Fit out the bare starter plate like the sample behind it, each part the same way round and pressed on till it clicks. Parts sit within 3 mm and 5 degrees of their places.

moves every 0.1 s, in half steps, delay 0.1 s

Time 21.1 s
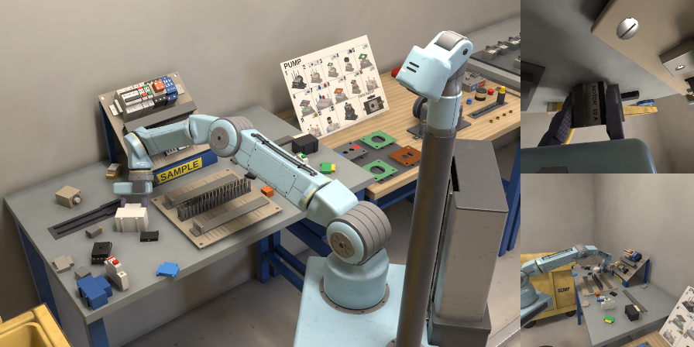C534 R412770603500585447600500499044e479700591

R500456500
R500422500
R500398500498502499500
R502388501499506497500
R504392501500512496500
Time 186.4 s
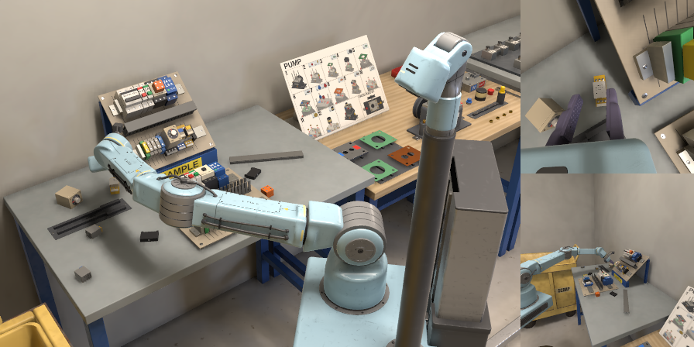C534 R390751640484565574597497524037e451712539

R490564503502504505500
R495544502
R497520501
hold
hold
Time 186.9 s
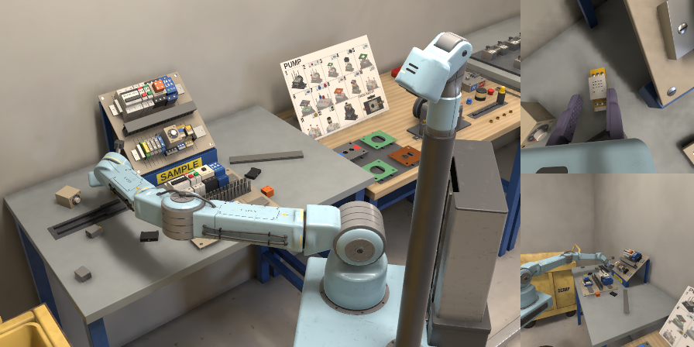C534 R388763641484564575598500522037e450723541

hold
R499518515
R498534527
R498542529
R495536519
R494522511
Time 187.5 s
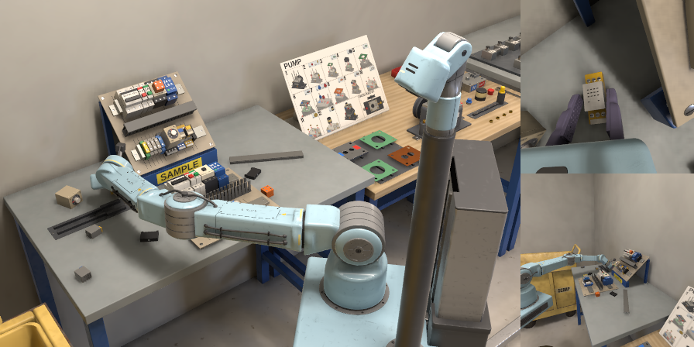C534 R388769645484564575598499522037e452727547

R494508504
R496500500499500502463
hold
hold
hold
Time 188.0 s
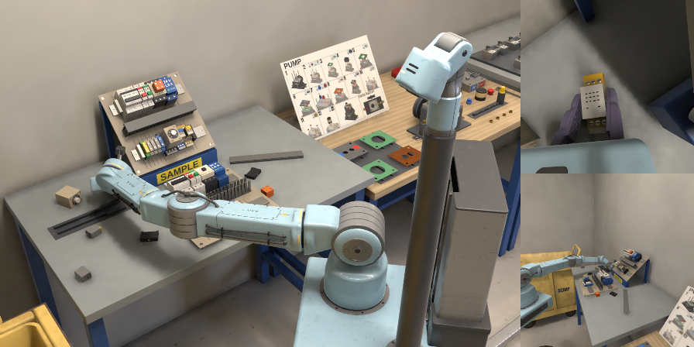C534 R386772646483564575598500522027e452730551

hold
hold
R501498498
R504482484498504499500
R510466463498510499500
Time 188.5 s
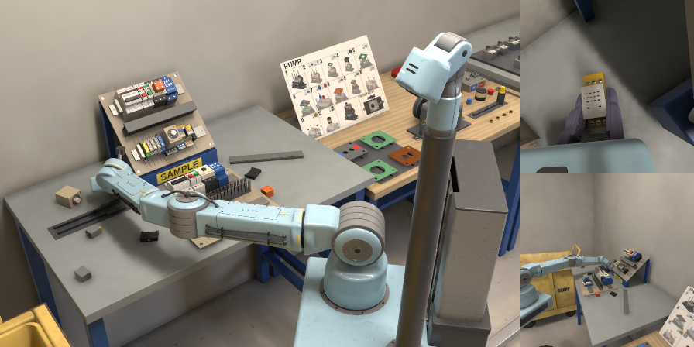C534 R387772646483564575598500522026e452730550

R517466432496520500500
R525476405496530500500
R530482392496534499500
R531488390497536497500
R532492392499536497500
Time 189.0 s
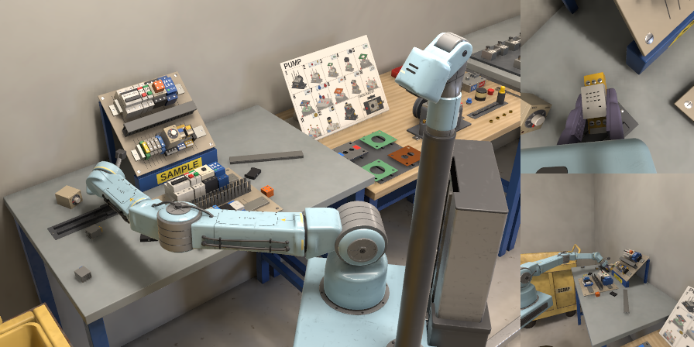C534 R392764627498566575600501502026e449724530

R530496394501534498500
R528504397503534499500
R527510406503532497500
R523516417505528498500
R519524432505522498500
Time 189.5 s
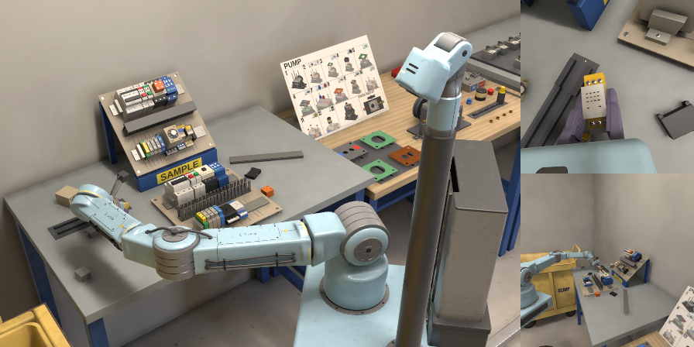C534 R400764599521566572596501471026e450725508

R513530460503514499500
R506530485
R501524498
R499516497
hold
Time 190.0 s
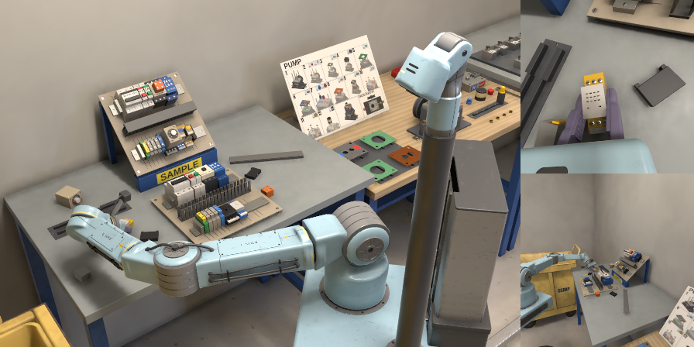C534 R403771590529564571592501461026e451729503

R500502500
hold
hold
R500502500500500500511
hold
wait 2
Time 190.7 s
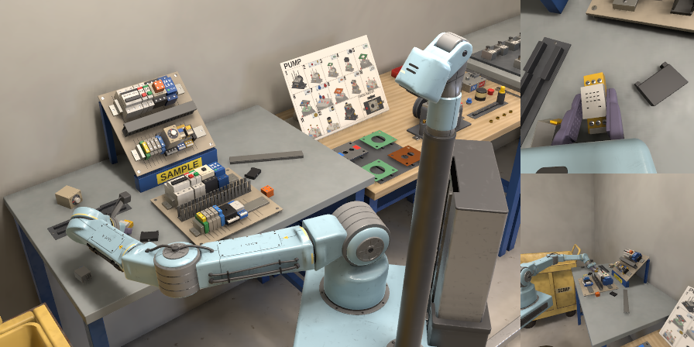C534 R403772590529564571592501461037e451730502

R500492496
R499472487
R499456480496498499500
R496450481491494495500
R495460492488490491500
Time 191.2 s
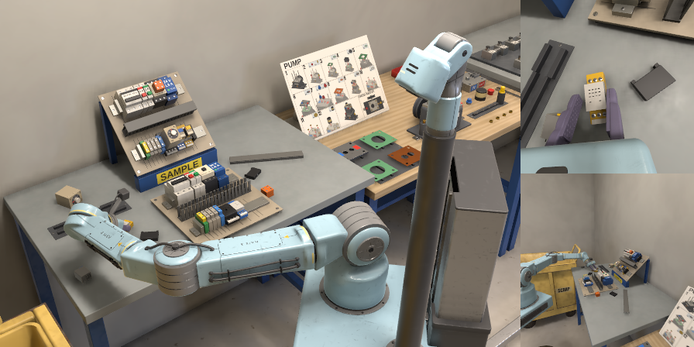C534 R403766587529564571592500462037e452726500

R496474499488490493500
R499486502488490493500
R500486504484486492500
R500486506480482490512
R500486506478480490500
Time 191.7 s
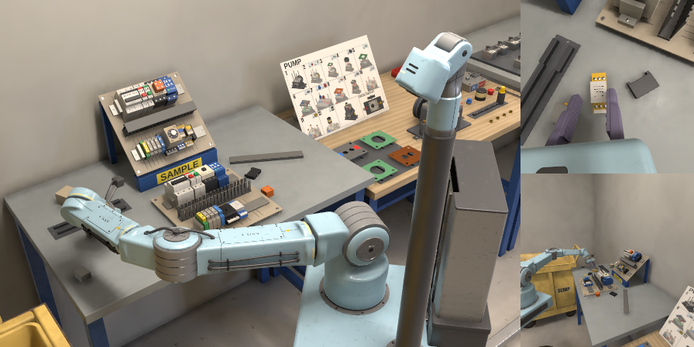C534 R402759587527570566595489472037e452717502

R500488506476478489500
R500490506475476488500
R500496506476474489500
R500498504478474490500
R500500506478474492500
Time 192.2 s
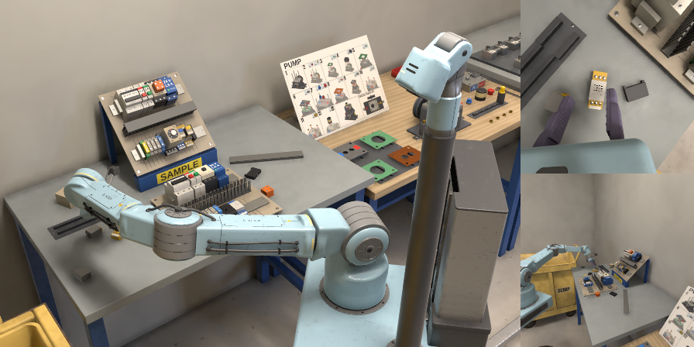C534 R402756588523581554597475497049e452708507

R500502506475472493500
R500504506477472493500
R500504506479474494500
R498506506479472494500
R500506506478472496500
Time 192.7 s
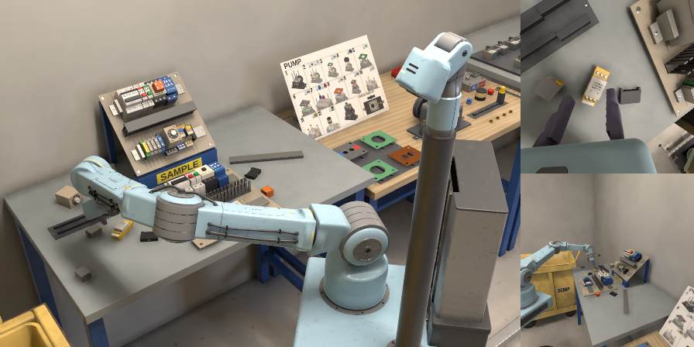C534 R402757590517589542591469528049e452701513

R500504506480472497500
R500506506480470497500
R498508506479470499500
R500506506480470501500
R500506506480470501500
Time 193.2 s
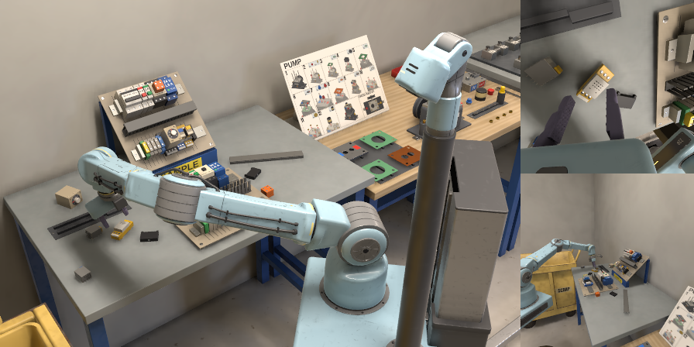C534 R402759592511596527578474557049e453696521

R500506506480470501500
R498508506482470502500
R499508504482468502500
R500508506481468504500
R500510506483472504500
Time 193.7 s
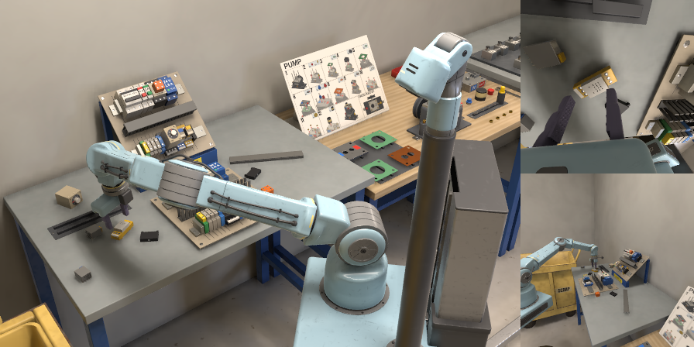C534 R401761593505599512557487581049e455692530

R500508504487476506500
R499506502490480505500
R499502502493488502500
hold
hold
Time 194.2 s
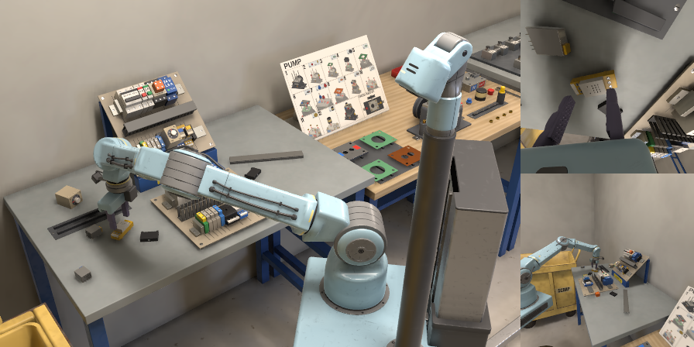C534 R401763594500600501540499592049e456691536

R500500500500500500500
hold
R501506503
R501514503
R502522501499498502500
R500526500
